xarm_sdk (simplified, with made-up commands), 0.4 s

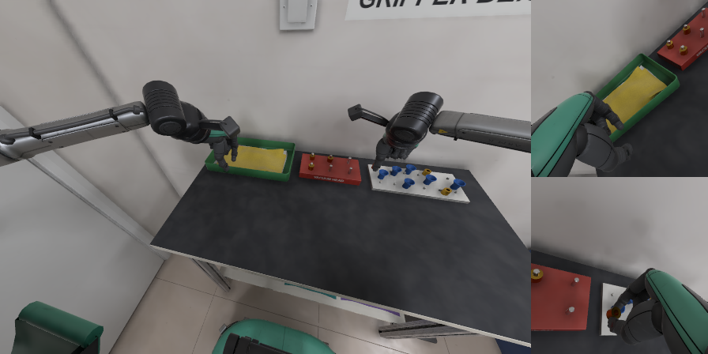R 610 -184 84, -1 0 -100, 91 -41 0, 4, tips 15 33 124, 16 59 125, 7 45 63, -10 43 56, -22 42 51. L 493 217 129, 0 0 -100, -99 12 0, 12, tips 15 -27 124, 15 -66 126, 6 -43 74, -10 -40 66, -21 -39 60. Base. Head 14 35. Camera 173 22 446, 65 20 -73, 24 -97 -5
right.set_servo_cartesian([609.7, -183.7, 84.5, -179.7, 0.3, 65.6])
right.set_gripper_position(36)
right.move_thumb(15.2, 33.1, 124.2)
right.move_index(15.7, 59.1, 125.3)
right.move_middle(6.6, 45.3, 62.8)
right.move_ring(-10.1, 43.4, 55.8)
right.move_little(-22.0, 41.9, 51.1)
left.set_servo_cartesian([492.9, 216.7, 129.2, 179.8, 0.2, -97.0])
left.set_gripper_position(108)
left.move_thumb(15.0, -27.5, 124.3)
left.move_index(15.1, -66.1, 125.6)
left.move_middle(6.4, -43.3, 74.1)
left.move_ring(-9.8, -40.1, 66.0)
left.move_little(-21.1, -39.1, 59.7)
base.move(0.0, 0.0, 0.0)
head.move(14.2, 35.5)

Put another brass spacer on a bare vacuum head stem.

right.set_servo_cartesian([613.0, -122.1, 86.0, -179.7, 0.2, 55.9])
right.set_gripper_position(0)
right.move_thumb(17.1, 49.7, 118.9)
right.move_index(18.8, 43.4, 119.8)
right.move_middle(6.6, 45.2, 62.6)
right.move_ring(-10.3, 43.7, 55.6)
right.move_little(-21.5, 41.5, 51.2)
left.set_servo_cartesian([493.0, 216.8, 129.1, 179.8, 0.1, -97.0])
left.set_gripper_position(109)
left.move_thumb(14.9, -27.6, 124.3)
left.move_index(14.7, -66.6, 125.1)
left.move_middle(6.4, -43.4, 74.3)
left.move_ring(-9.8, -40.0, 65.4)
left.move_little(-20.8, -39.0, 59.7)
base.move(0.0, -0.1, 0.0)
